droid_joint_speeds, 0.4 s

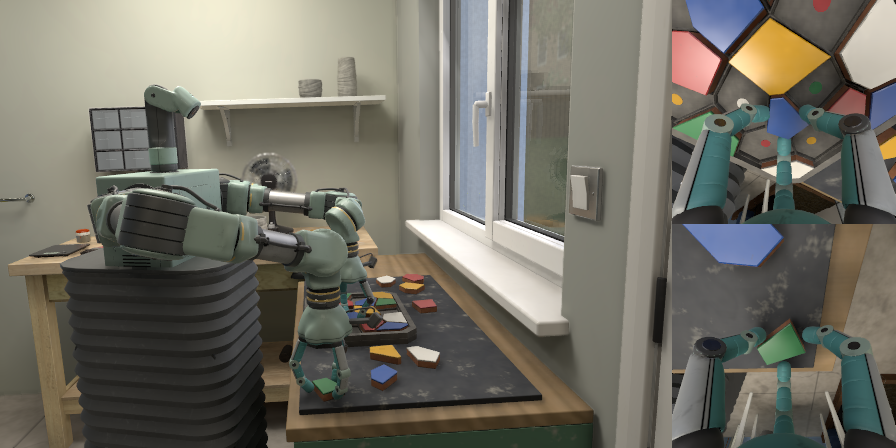R joints 100 50 -115 105 -113 85 -45, 483 -288 33, 0 0 -100, -28 -96 0, 48, tips 0 -32 147, 28 16 147, -27 16 146. L joints 82 17 -87 100 -135 113 39, 466 26 48, 0 1 -100, 99 -11 0, 38, tips 0 28 146, 23 -13 146, -24 -13 146. Torso joints 332. Base. Camera 677 -1081 456, -20 97 -16, 98 20 -4

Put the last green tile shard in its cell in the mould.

[-0.01, 0.00, 0.00, 0.00, 0.00, -0.01, 0.00, 0.77, 0.000, 0.025, 0.000, -0.020, -0.011, 0.000, 0.014, -0.009, 0.000, 0.00, 0.00, 0.00, 0.00, 0.00, 0.00, 0.00, 0.69, 0.000, 0.035, 0.009, 0.034, -0.023, 0.012, -0.036, -0.023, 0.013, 0.000, 0.000, 0.000, 0.000]
